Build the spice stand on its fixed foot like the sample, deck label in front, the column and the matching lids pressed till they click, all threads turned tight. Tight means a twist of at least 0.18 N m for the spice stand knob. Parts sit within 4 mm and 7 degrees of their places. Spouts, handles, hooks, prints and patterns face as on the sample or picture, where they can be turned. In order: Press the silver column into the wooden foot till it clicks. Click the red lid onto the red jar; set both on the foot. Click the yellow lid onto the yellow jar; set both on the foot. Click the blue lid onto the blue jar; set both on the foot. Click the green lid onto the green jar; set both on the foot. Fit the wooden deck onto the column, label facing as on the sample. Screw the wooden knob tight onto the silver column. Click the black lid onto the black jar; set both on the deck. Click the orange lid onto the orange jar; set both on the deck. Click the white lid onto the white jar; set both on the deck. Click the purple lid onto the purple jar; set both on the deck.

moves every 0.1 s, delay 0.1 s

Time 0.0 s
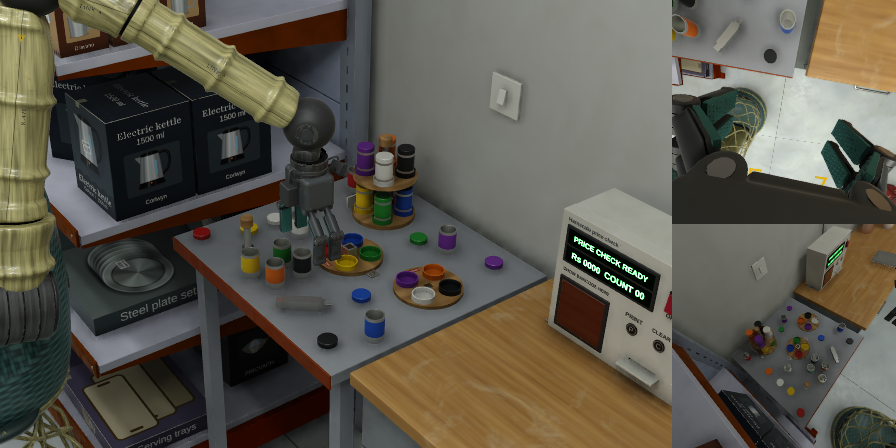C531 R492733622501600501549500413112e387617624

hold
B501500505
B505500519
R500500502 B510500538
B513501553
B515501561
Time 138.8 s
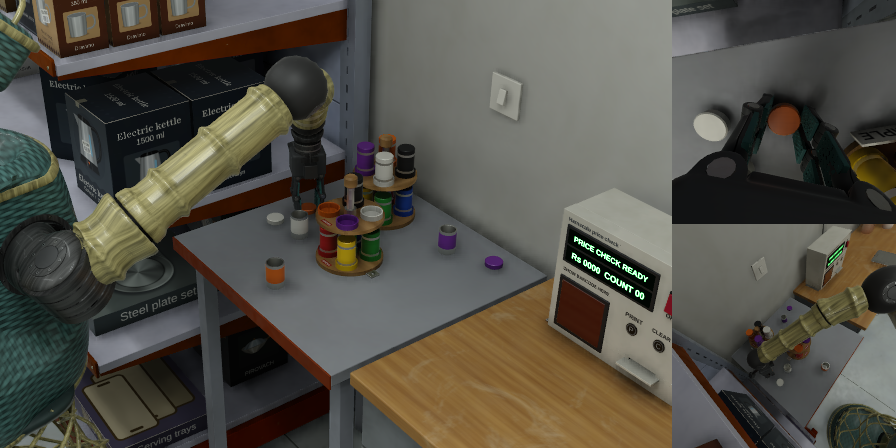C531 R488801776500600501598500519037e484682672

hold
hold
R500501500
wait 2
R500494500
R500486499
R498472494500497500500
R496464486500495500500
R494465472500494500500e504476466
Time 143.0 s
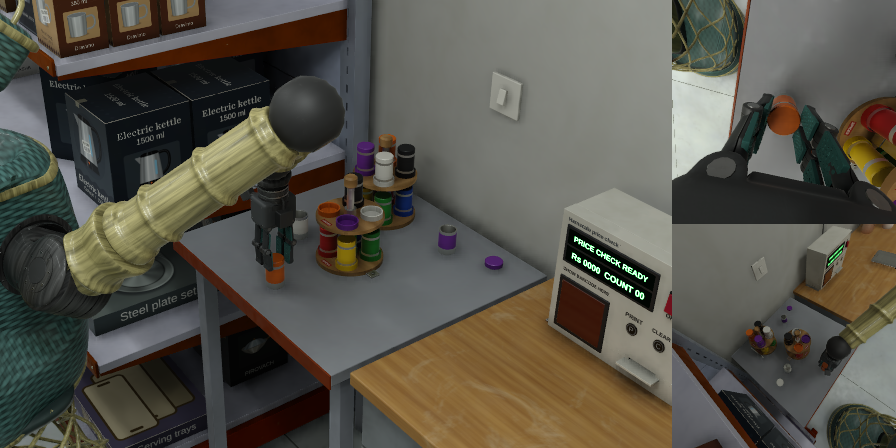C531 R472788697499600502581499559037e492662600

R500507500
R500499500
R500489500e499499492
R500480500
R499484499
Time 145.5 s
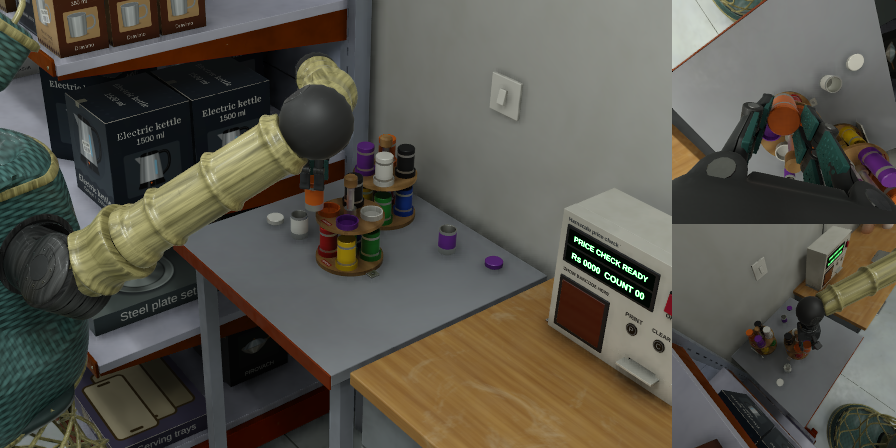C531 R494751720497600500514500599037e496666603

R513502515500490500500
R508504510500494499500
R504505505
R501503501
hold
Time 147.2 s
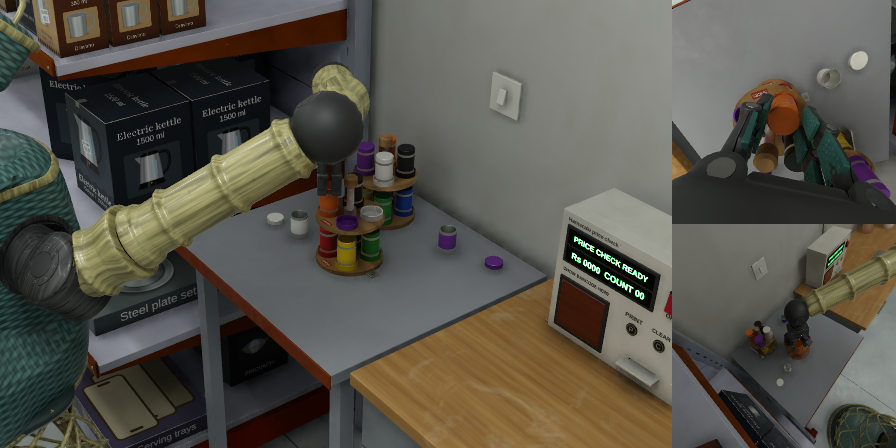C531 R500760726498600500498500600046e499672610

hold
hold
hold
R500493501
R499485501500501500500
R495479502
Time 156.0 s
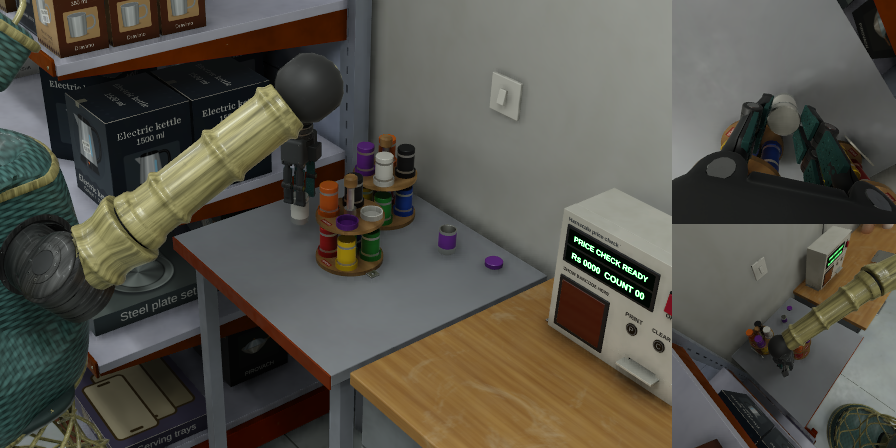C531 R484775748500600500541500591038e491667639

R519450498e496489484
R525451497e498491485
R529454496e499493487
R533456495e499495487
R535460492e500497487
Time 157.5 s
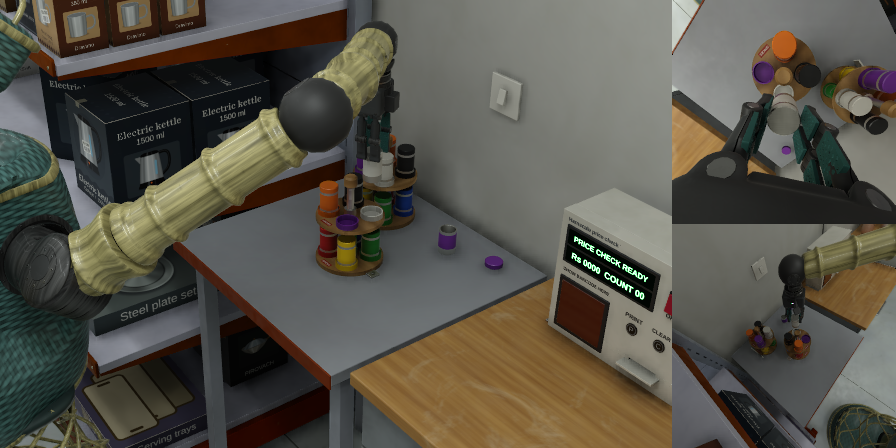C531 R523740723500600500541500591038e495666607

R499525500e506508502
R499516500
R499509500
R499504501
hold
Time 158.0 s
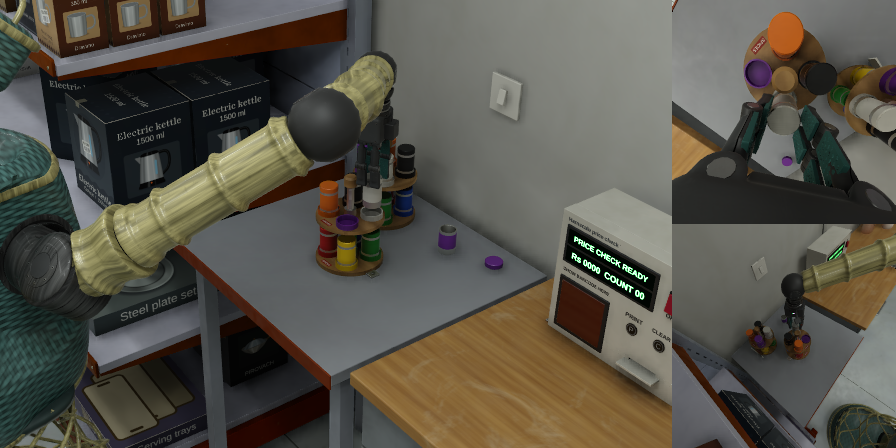C531 R524753723500600500541500591038e498670608

R500500500
hold
hold
R499499500
hold
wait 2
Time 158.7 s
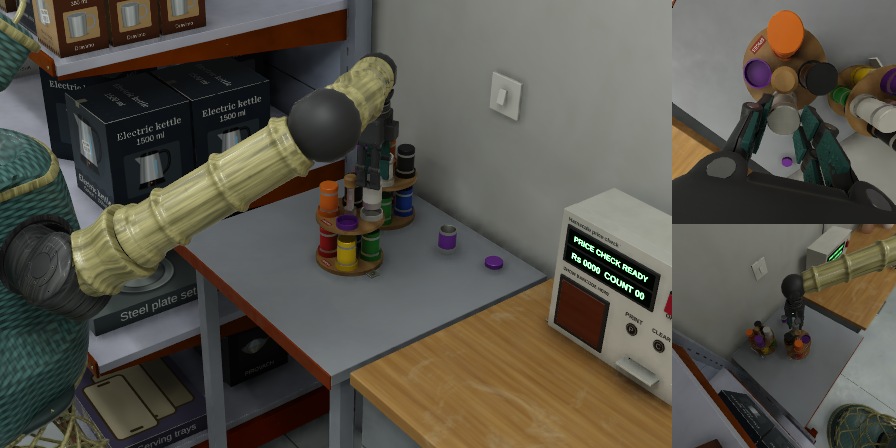C531 R523753723500600500541500591038e498670608

R499504500
R499508500
R499511500
R500512501
R500510501
R499507500500500500510
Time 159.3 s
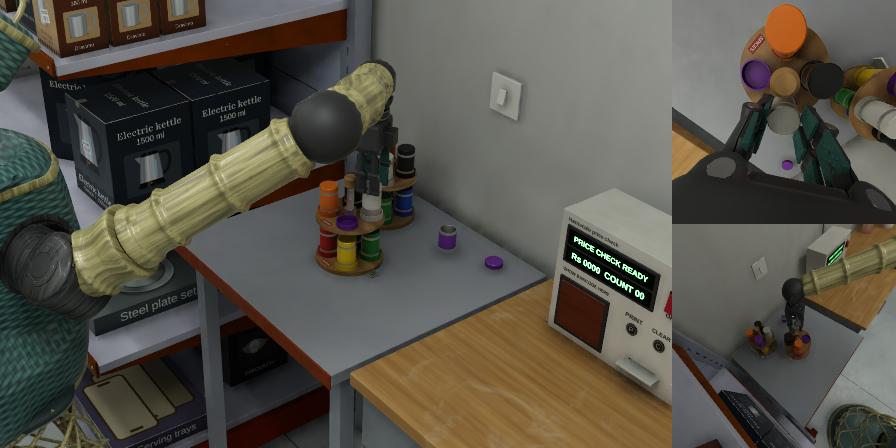C531 R523758723500600500541500591038e499671609

R499503500500500500509
hold
hold
hold
hold
R500492500
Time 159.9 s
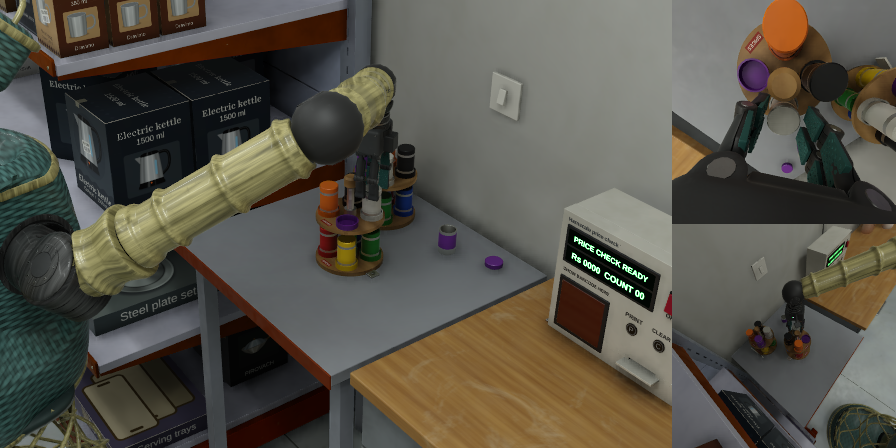C531 R523760723500600500541500591047e499672609

R500485500
R504479500500502500500e497496497
R510479499500505500500e498497498
R523488498500510500500e500500501
R534499497500515500500e502503505
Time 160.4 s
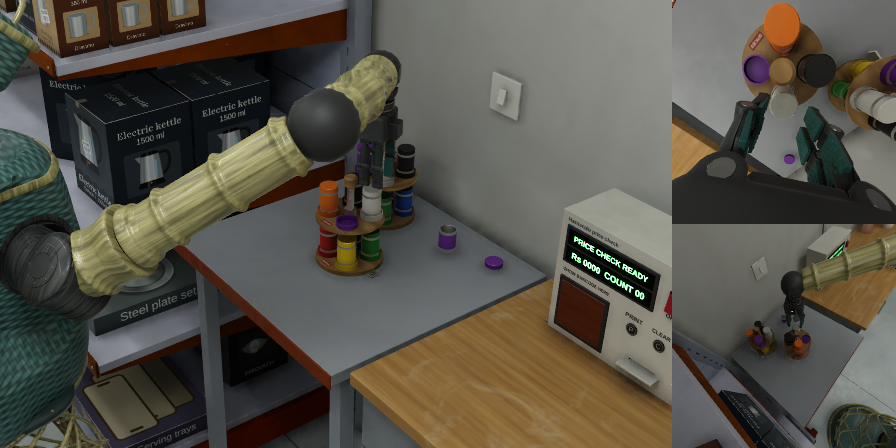C531 R527751723500600500546500589047e498670608

R540507497500518500500e504507508
R541510497500519499500e505508510
R539513497500519499500e505509511
R537515497500519499503e506510512
R536519497500519499500
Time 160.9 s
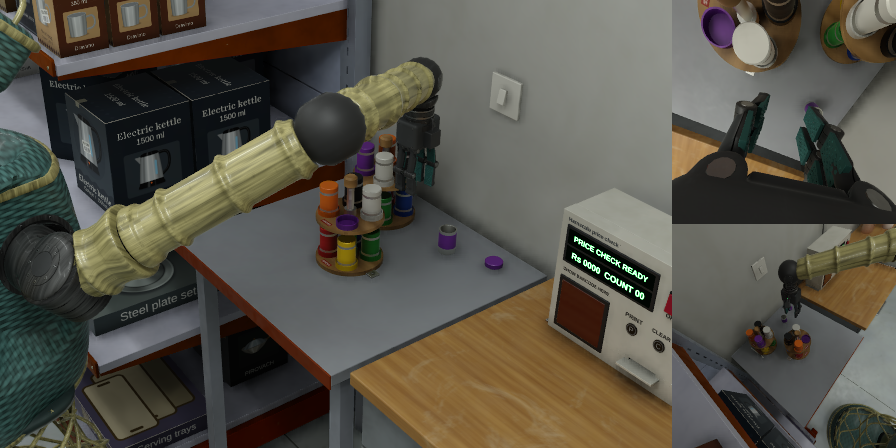C531 R548756721500600500573500569047e500674612

R536521497500519499500
R535524497500519500500
R533524498500519500500
R532527498500519499500
R531528498500519499504
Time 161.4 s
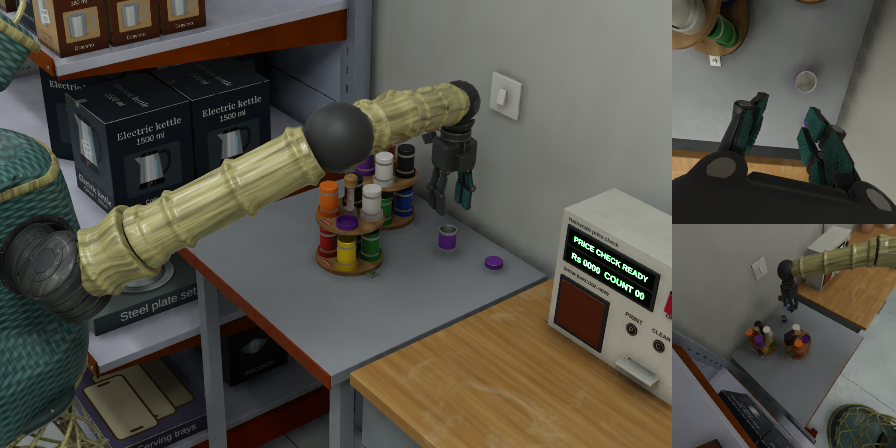C531 R567768719499600500592501539050e504681620

R529528498500519499500e508521514
R529529497500519499500
R529531497500519499500
R528531498500519499500
R523528499500517499500
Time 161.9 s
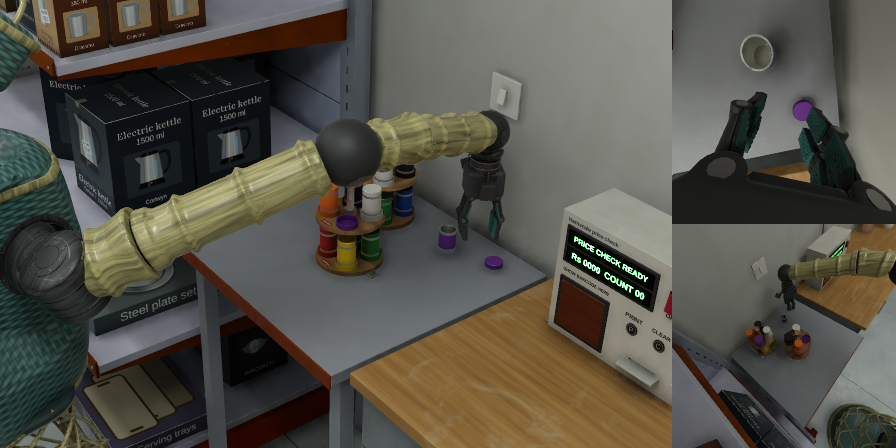C531 R583784718500600500600500504054e508692629

R519524499500514499500
R514518499500510499500
R508512499500506499500
R503507500
R501503500
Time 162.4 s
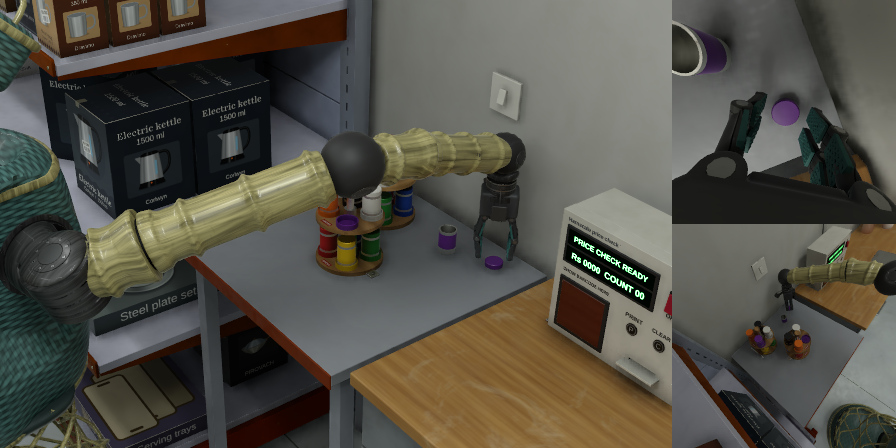C531 R592795717500600500599500484054e510702636

hold
hold
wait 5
R499499501
hold
hold
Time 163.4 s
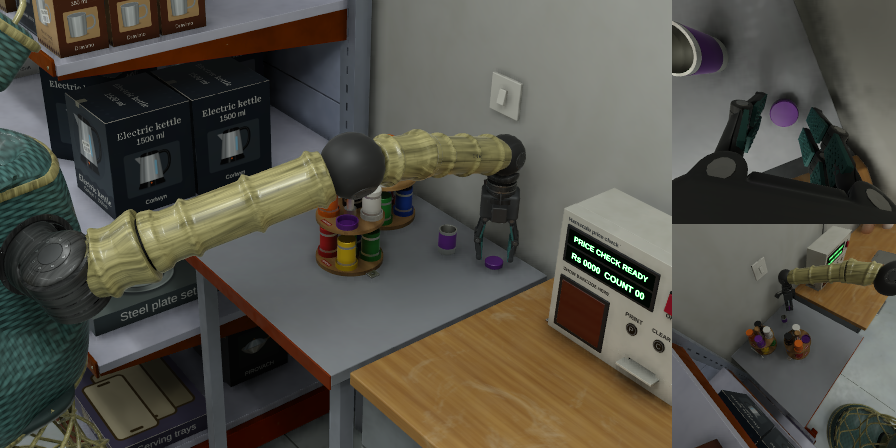C531 R592795717501600500599499485054e510702636

hold
R499504500
R499510499501500501500
R500513499
R500511500e503509498
R499507501
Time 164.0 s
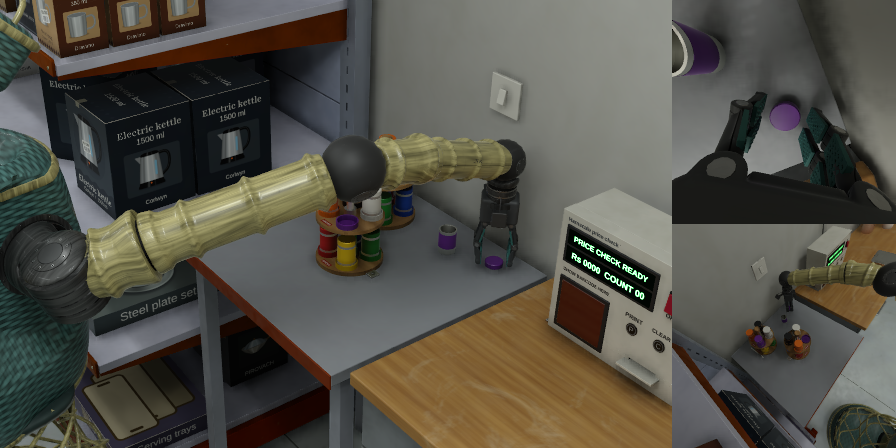C531 R592799717500600501599501485054e510704636

R499503500
hold
hold
R500500501500500500460
R499500501500500500460
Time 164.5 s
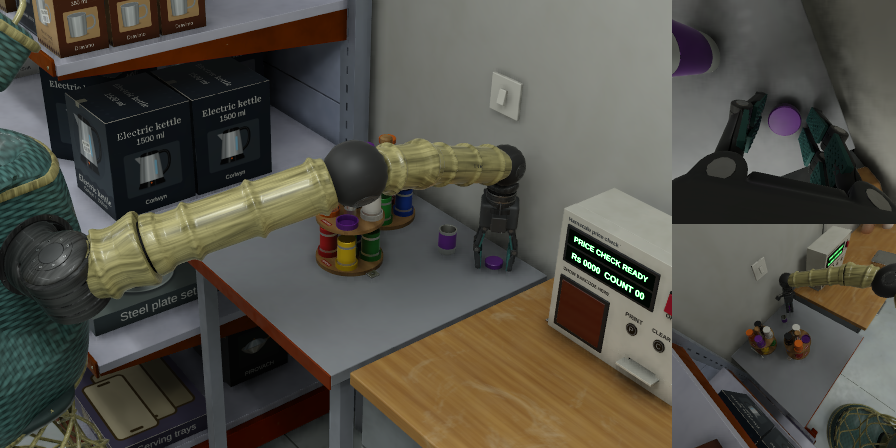C531 R592801717500600501599501485054e511706636

R499499500500500500460
R499499500500500499461
hold
R500499500500500500500
R500499500
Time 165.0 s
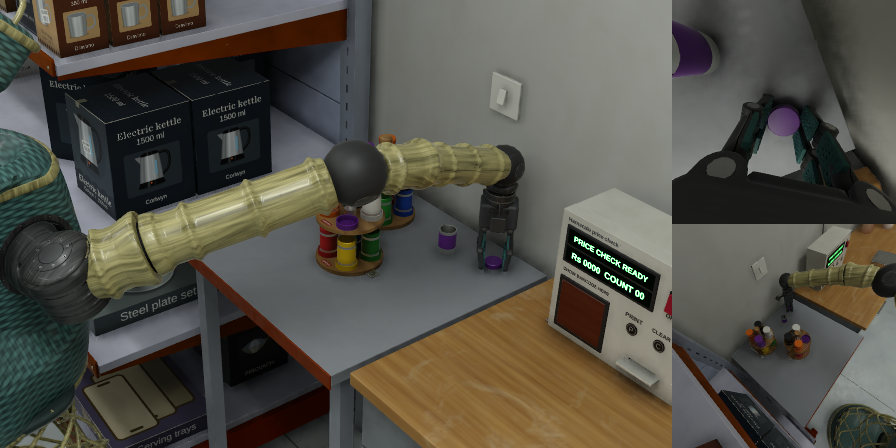C531 R592801717500600501599500485038e511706636

hold
hold
hold
R499493500
R499486501
R497477502
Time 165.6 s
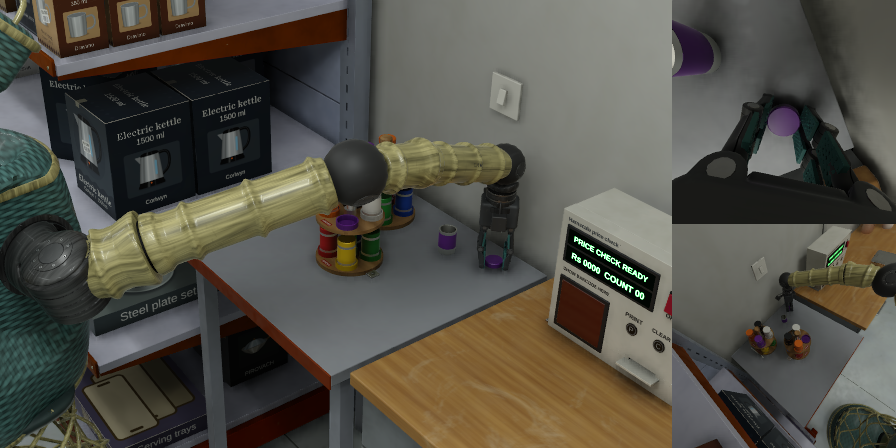C531 R592800717500600501599500485038e511705636

R493472504
R482471511
R471474518
R463478523e491477502
R462481524e491480503
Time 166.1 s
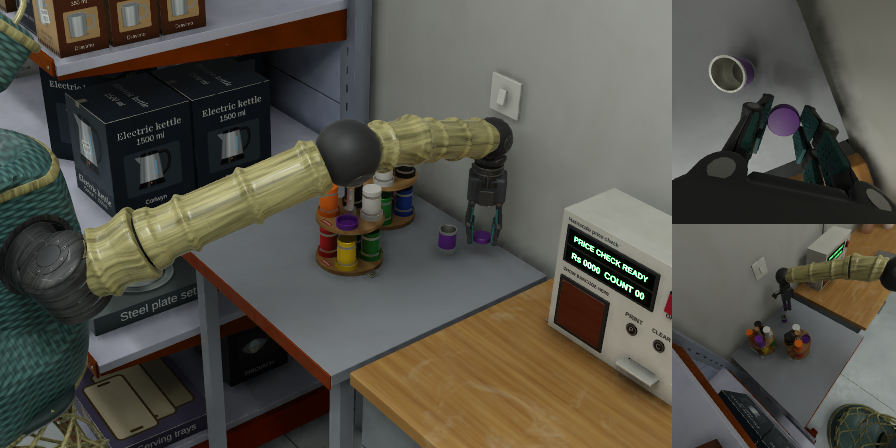C531 R583786723500600501599500485038e508696635

R466486521e492483504
R473491517e493487505
R480497513e496493504
R487500508
R494501504
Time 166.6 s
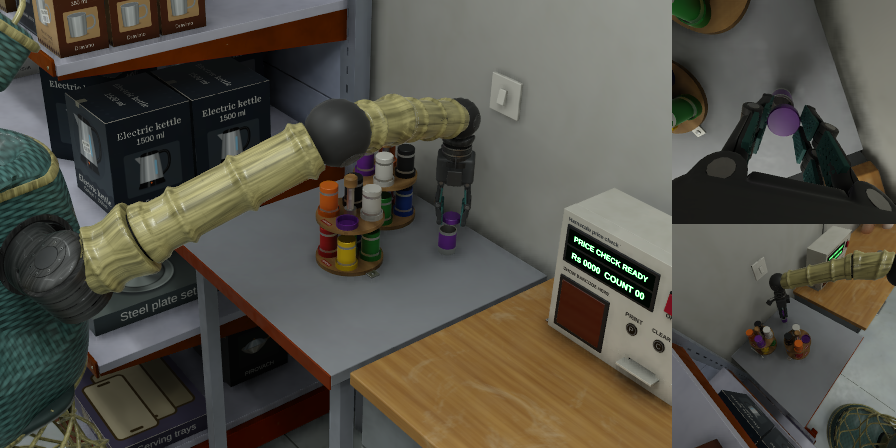C531 R568781732500600501599500485038e503687637

R497502501
R499502501
hold
hold
R499499500
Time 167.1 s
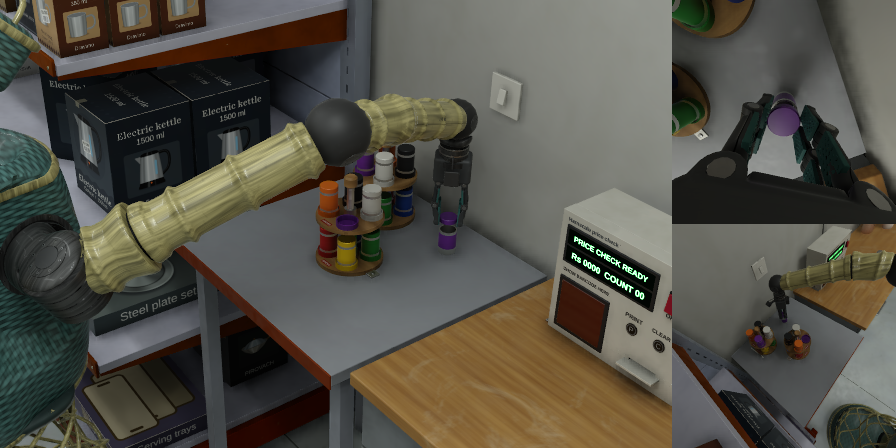C531 R567782733500600501599500485038e503687638

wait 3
R500504500
R500508500
R500510500
R500510500
R499509500
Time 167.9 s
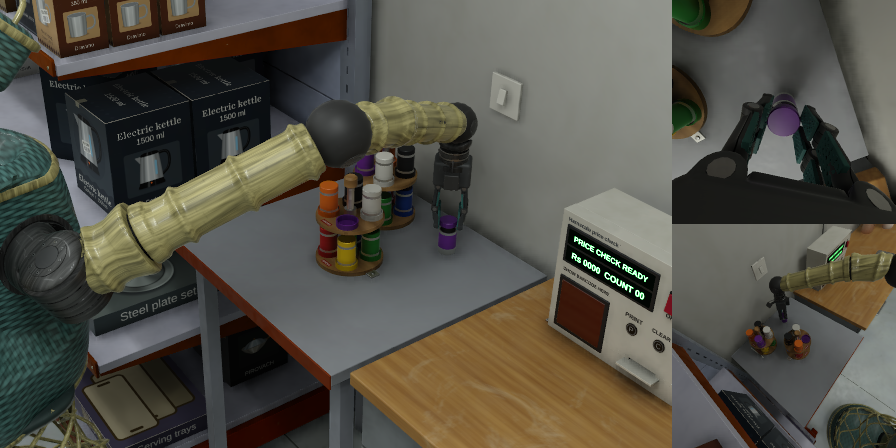C531 R567785733500600501599500485038e504688638

R499509500
R499509500
R499511500
R500513500
R500513500
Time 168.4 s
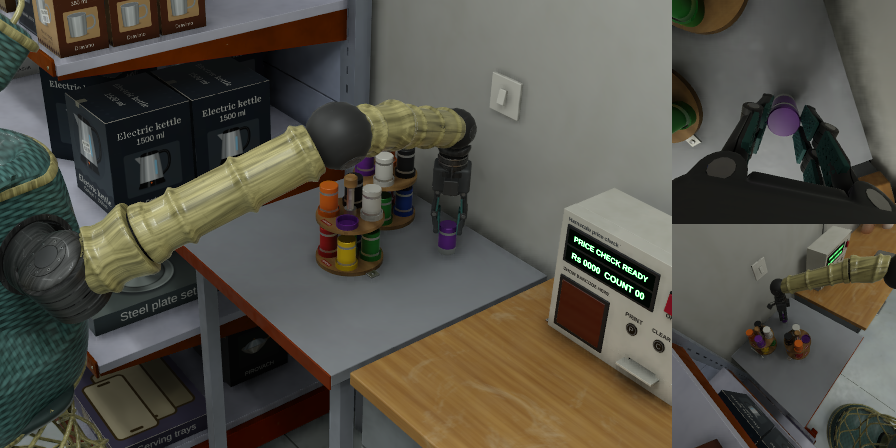C531 R567788733500600501599500485038e504689639

R499507500
R499499500
R499489500
R499480500e498493496
R499481500e499495497
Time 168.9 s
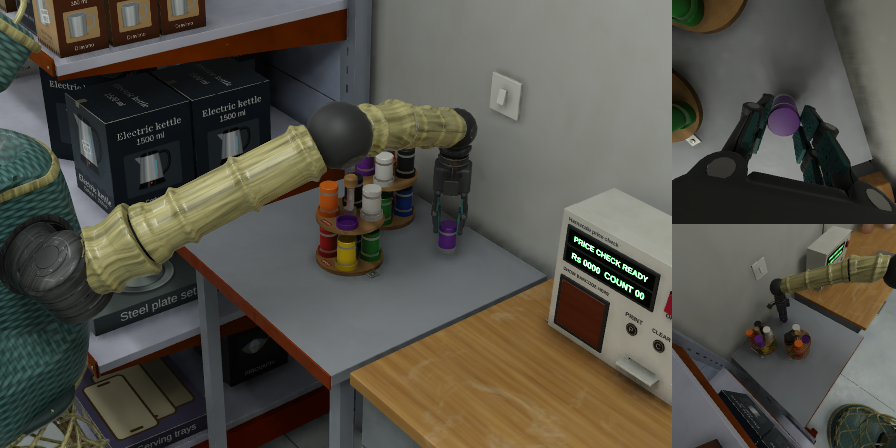C531 R567787732500600501599500485038e504688638

R499492500
hold
hold
hold
hold
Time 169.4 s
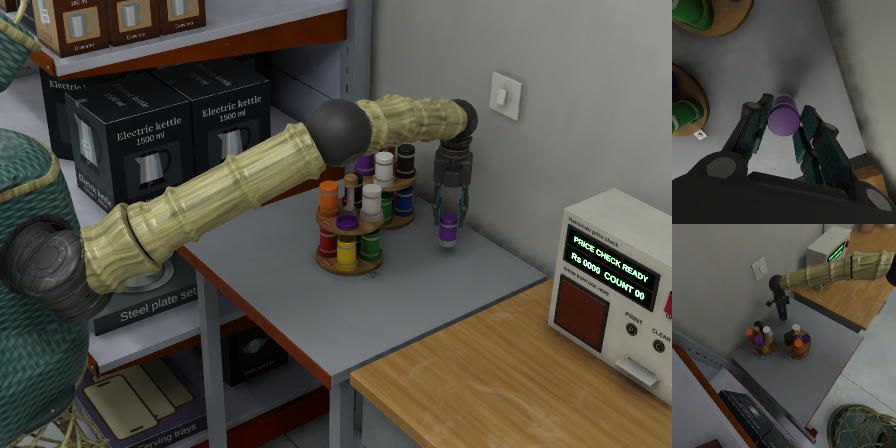C531 R567782732500600501599500485038e503687637

hold
hold
hold
hold
R497494497
R494487491
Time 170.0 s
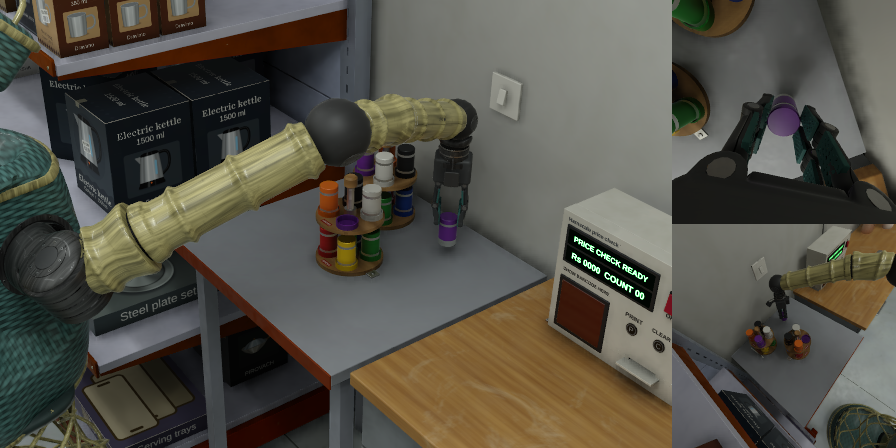C531 R567782732500600501599500485038e503687637

R486479479
R478475469
R473472463e492471454
R470471460e490473451
R467470464e487474454
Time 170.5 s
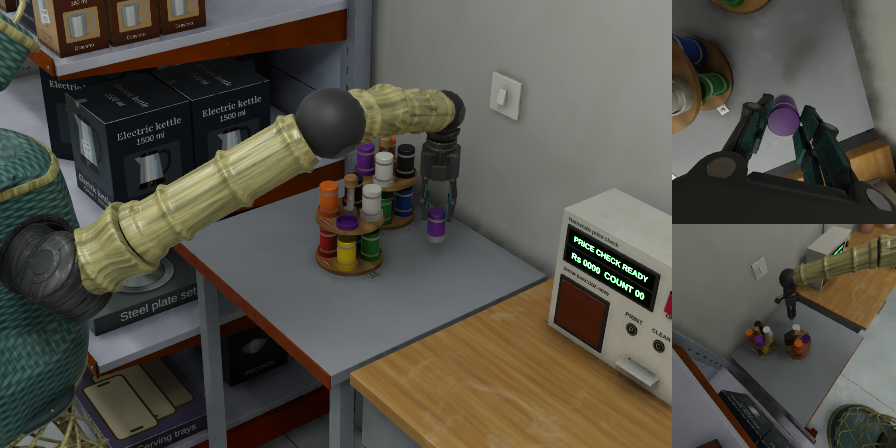C531 R557770718501600501599500484038e500676622

R463469469e485474459
R458467478e483474466
R455467487e481476475
R453469498e481477486
R452471507e481478495
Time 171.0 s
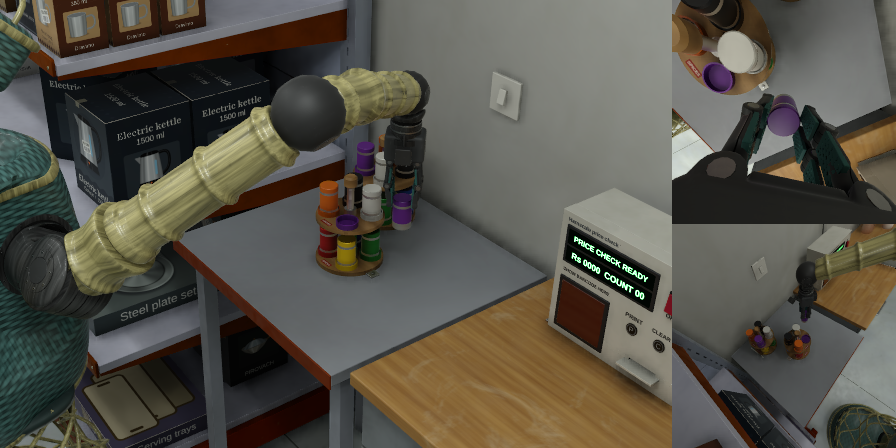C531 R536754706500600501599500485038e492662601

R451475513e482479502
R451483515499500500500e484482506
R460498513e490489508
R472511510
R485518506
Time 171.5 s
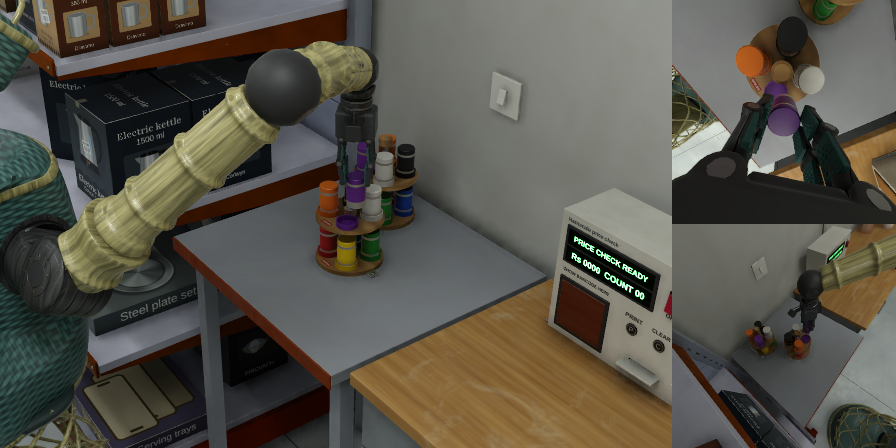C531 R513747712501600500599499485038e483651601

R493516502
R497510501
R499504500
hold
R500500500
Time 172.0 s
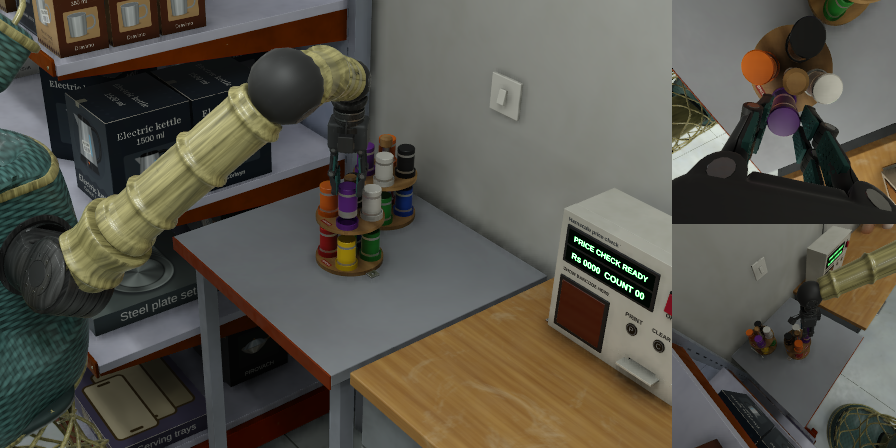C531 R510753713500600501599500484038e483652604

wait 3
R499502501
R498504502
R498506502
R499508501
R500511500
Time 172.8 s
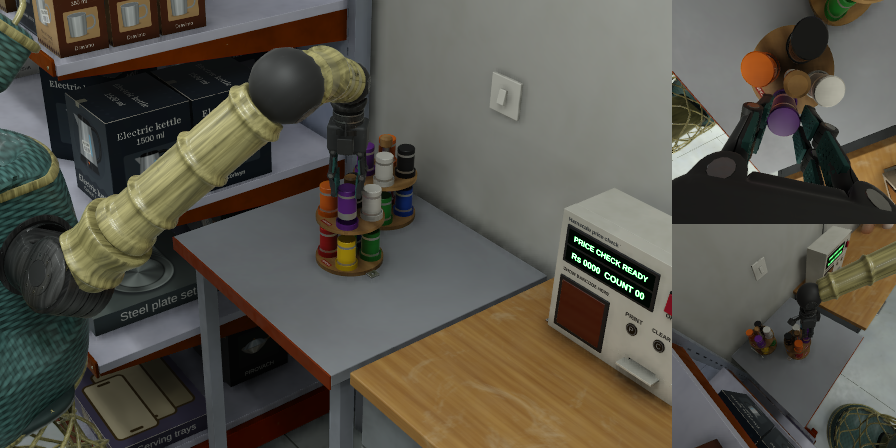C531 R510754713500600500599500485038e484652605

R500512500
R500510501
R500506501500500500510e504504500
R499502500500500500507
hold
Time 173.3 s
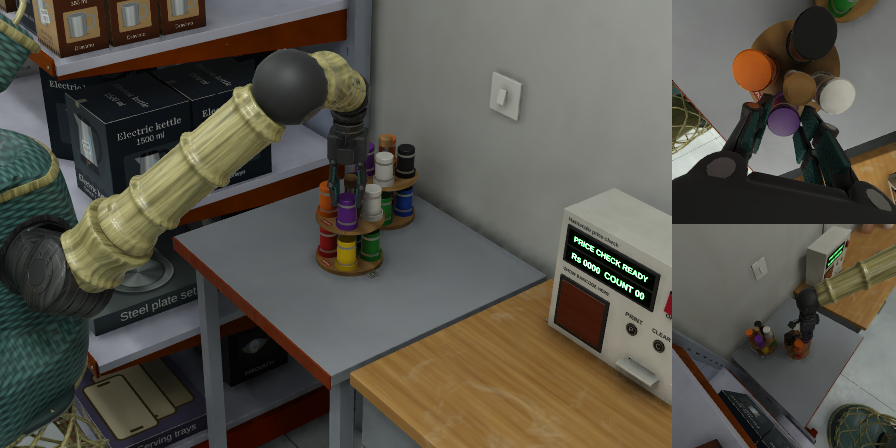C531 R510760714500600500599500485042e485654606

hold
hold
hold
hold
R500493501
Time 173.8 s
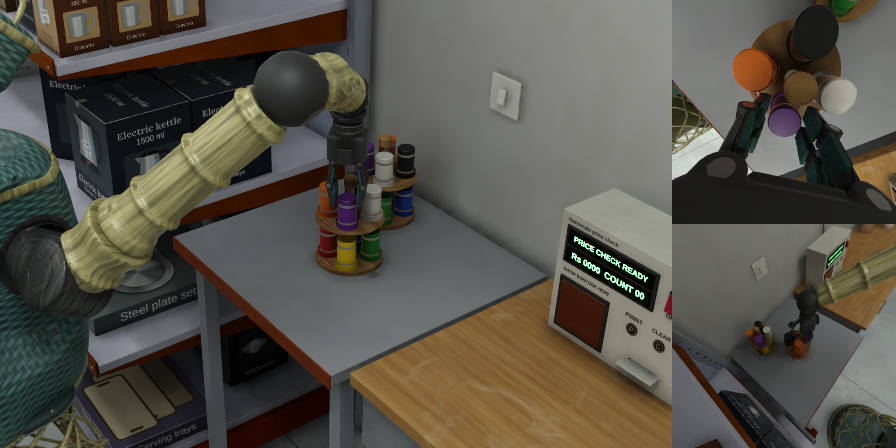C531 R510760713500600500599500485045e485654606

R500484501500500500504
R499471500
R499460499500500500528e491490490
R499458500e492491490
R500463501500500500527e492492493
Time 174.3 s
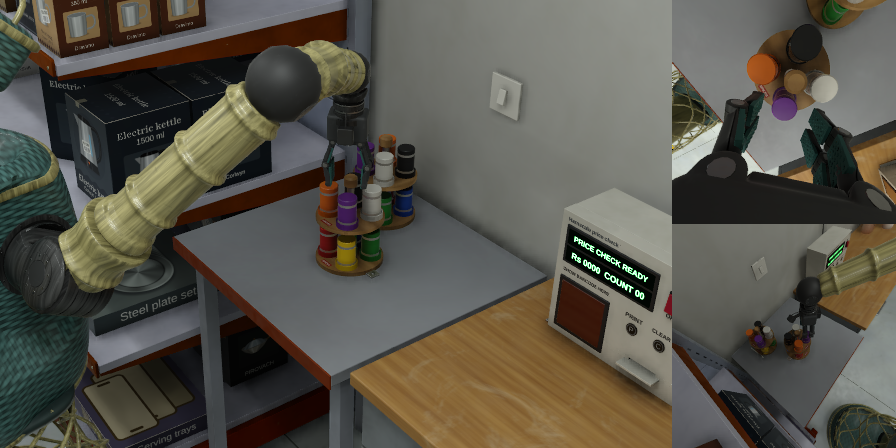C531 R510746713500600501599500484072e483651603

R500474501e493494496
R500483500500500500503e495496498
R500490500e498497499
R500495500e499499500
Re500500501
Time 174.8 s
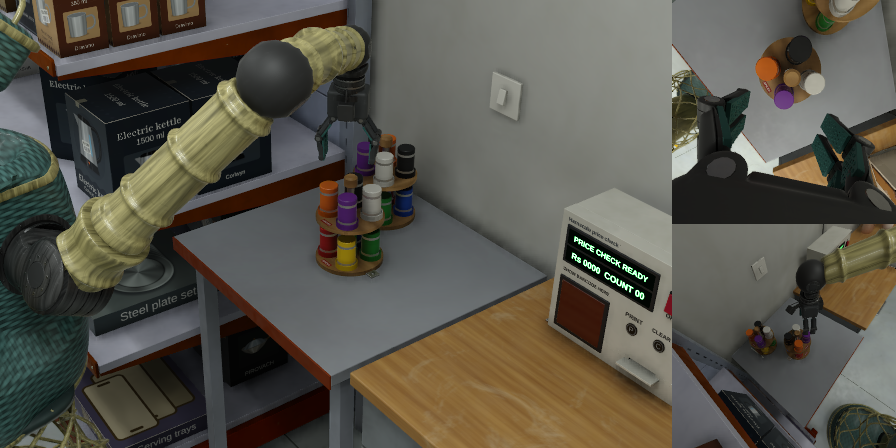C531 R510735713500600501599500485090e480648601

hold
R499499500
hold
hold
hold
hold
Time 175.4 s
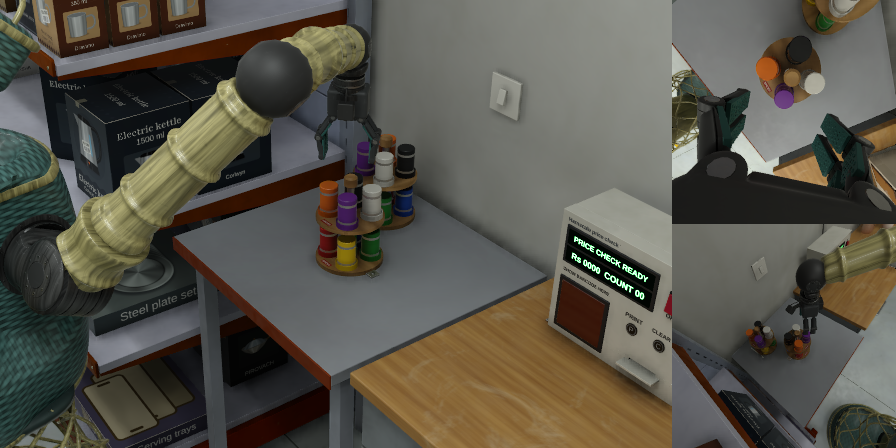C531 R510735713500600501599500485090e479648601

hold
hold
hold
hold
hold
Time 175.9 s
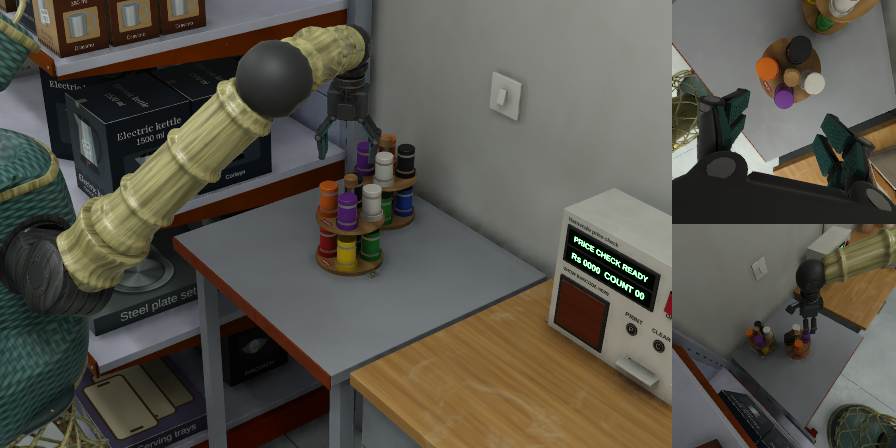C531 R510735713500600501599500485090e479648601

done
